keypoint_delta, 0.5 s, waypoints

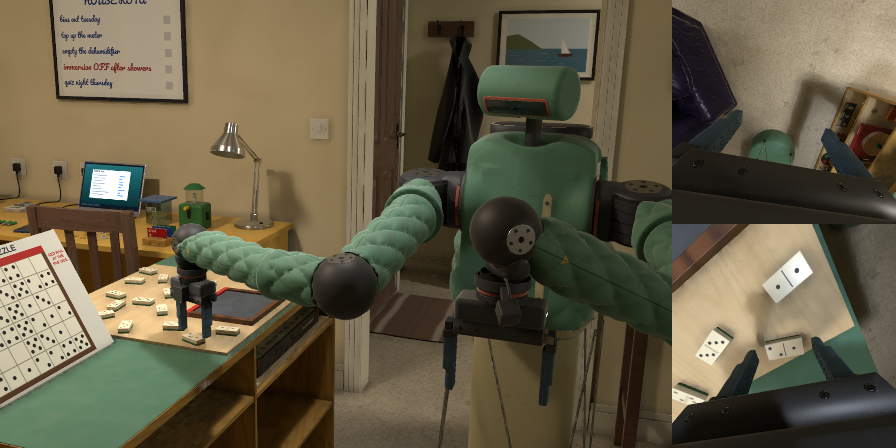R -326 610 1563, 0 100 0, 78 0 -63, 74. L 214 410 855, 0 100 0, -93 0 36, 110. Base. Camera 652, 0 22 98, 100 -1 0

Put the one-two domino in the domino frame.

R501524499499500502497501500 L500500500 B500500500
